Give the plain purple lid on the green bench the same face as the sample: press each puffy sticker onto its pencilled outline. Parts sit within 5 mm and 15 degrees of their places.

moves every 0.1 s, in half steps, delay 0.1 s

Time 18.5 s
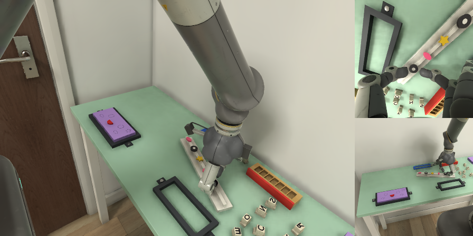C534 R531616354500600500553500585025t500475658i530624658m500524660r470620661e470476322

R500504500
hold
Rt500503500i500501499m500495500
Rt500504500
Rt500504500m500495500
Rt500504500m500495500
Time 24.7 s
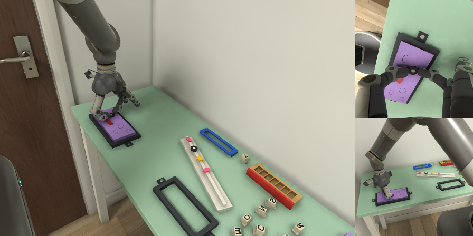C534 R444617429500600500553500585021t500476658i530611668m500520660r470615665e432483355

Ri500507495r500507494
Ri500505495r500505496
Ri500506495
Ri500506495
hold
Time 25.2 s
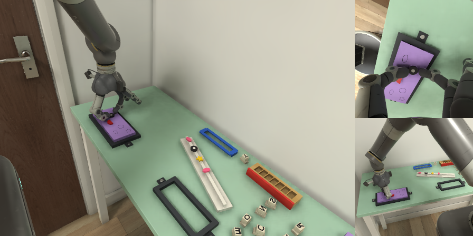C534 R444617429500600500553500585022t500476658i530621660m500522661r470625657e432483355

R500498500
R500492500504500497500
R503484504509500495500
R510486515515500490500
R518494526517500490500
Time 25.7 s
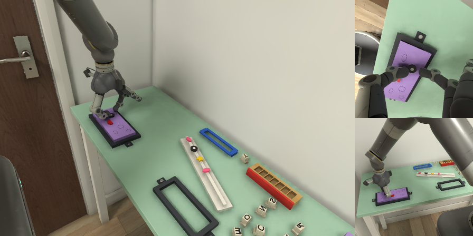C534 R444615430503600505553494585022t500476658i530625657m500522661r470624657e431482353

R513502520511500492500
R505508507
R500512500
R500510498
R500500498
